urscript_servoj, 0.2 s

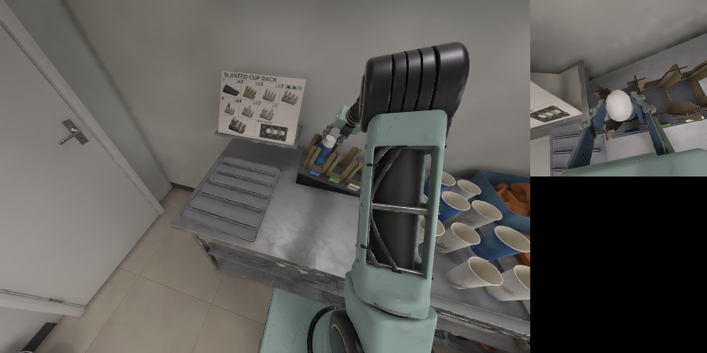R joints -19 37 -26 85 47 39 -27, 723 69 1112, 50 22 -84, 1 -97 -25, 53. Torso joints 434. Base. Head 17 47. Camera -3 159 1570, 65 20 -73, 29 -96 0
servoj([-0.3232, 0.6385, -0.4596, 1.4795, 0.8206, 0.6755, -0.4782])
rq_move(158)
set_torso([0.434])
set_base([0.000, 0.000, 0.0000])
set_head([0.2967, 0.8187])

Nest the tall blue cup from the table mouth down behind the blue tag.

servoj([-0.3149, 0.6571, -0.4350, 1.4965, 0.8414, 0.6386, -0.5010])
rq_move(160)
